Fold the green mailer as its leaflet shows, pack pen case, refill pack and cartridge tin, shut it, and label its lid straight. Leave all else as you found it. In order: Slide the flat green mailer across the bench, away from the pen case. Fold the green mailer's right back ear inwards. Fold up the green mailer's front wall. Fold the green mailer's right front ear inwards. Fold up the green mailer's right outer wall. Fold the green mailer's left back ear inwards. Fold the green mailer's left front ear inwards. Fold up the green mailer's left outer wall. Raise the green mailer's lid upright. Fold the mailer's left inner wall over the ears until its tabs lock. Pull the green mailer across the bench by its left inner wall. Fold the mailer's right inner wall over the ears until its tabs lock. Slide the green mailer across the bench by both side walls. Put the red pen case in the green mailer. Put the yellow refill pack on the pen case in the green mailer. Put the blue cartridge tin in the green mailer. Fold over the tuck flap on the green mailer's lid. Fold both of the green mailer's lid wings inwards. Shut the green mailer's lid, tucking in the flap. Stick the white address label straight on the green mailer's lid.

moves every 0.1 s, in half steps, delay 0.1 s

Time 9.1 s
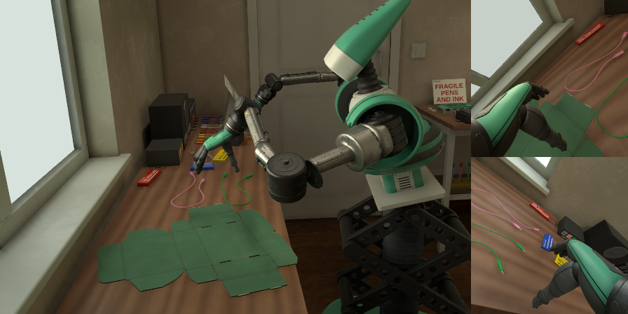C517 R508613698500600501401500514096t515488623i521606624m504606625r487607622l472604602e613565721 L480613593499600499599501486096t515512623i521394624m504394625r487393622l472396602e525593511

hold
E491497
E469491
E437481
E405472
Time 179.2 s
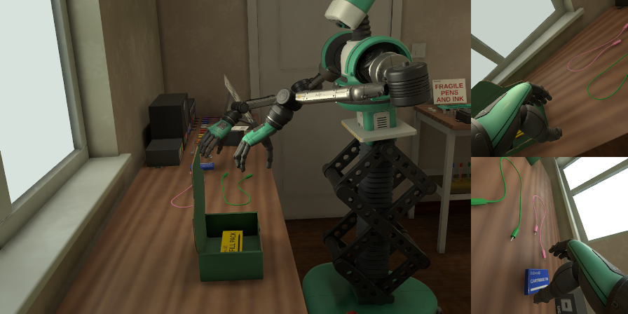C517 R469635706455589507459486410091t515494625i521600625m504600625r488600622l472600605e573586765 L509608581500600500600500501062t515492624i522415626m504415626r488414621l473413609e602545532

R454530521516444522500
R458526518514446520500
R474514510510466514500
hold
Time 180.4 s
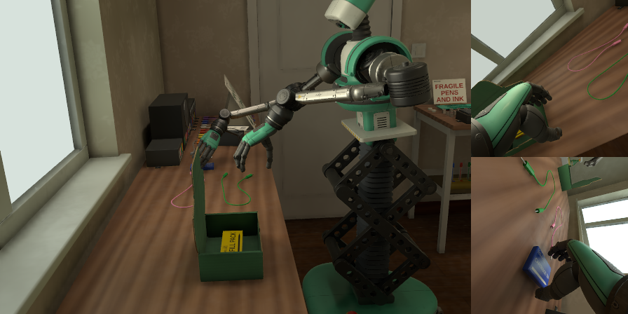C517 R458646710441581494501494400071t515503625i521589625m504590625r488591622l473592608e563588755 L509608581500600500600500501062t515492624i522415626m504415626r488414621l473413609e602545532

Rt500510500i500488500m500488500r500489500l500489501
Rt500510500i500488500m500488500r500488500l500488500
Rt500498500i499500500m500495500r500489500l500490500
Rt500497500i500501500m500495500r500494500l500497500
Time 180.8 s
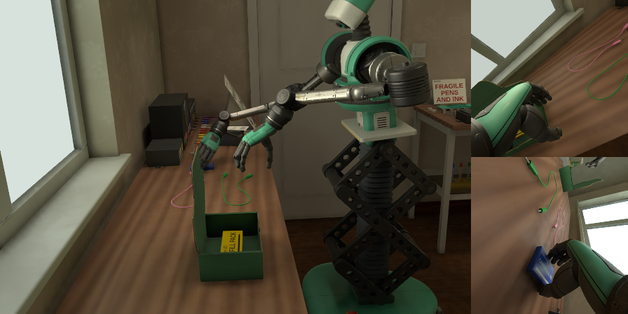C517 R458647709441581494502494400051t515510625i521578626m504575625r488577622l473578609e562589754 L509608581500600500600500501062t515492624i522415626m504415626r488414621l473413609e602545532

Rt501506499i500496499m500500499r500496500l500497500
Rt501514499i500492499m500498499r500499500l500499500
R502496500t501519498i500490499m500497499l500498500
R502474500t500516499m500495499
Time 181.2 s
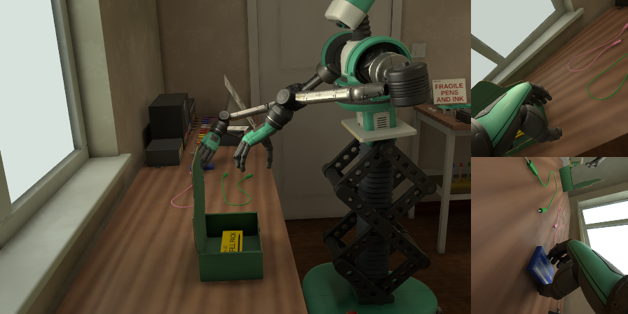C517 R459647709441581494502494400050t515511624i521578625m504575625r488572622l473574609e562589754 L509608581500600500600500501062t515492624i522415626m504415626r488414621l473413609e602545532

R500456500t501517498i499487498m500492498r500497500l500497500
R500466502t501517498
hold
Rt501518498
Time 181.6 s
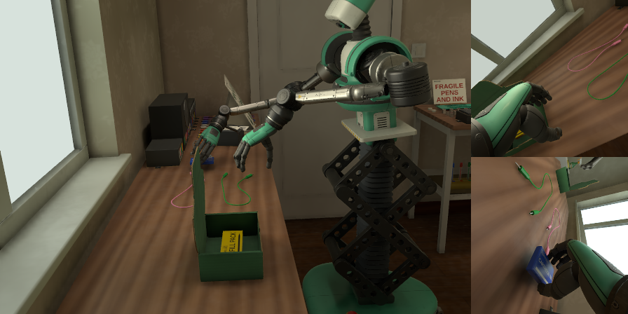C517 R459641709441581494502494400050t515511625i521577625m504575625r488569622l473571609e563587756 L509608581500600500600500501062t515492624i522415626m504415626r488414621l473413609e602545532

hold
R502496500500504500500
R518488494500522500500
R536482486502542498500
R544478481500548498500e544494542
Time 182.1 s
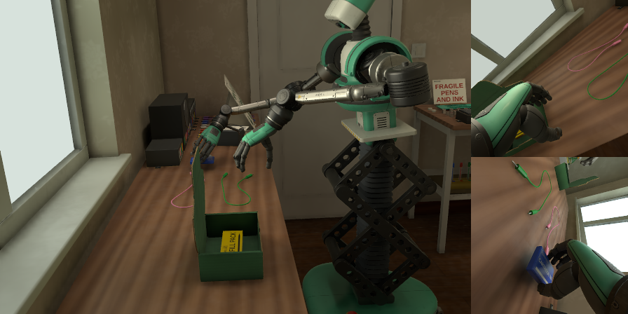C517 R460640709441581498495494400050t515511625i521577625m504574625r488569622l473571609e565587759 L509608581500600500600500501062t515492624i522415626m504415626r488414621l473413609e602545532

R544476480498548500500e544514520
R542476480500550500500e542530500
R540474482500552500500e536542484
R538474484500554500500
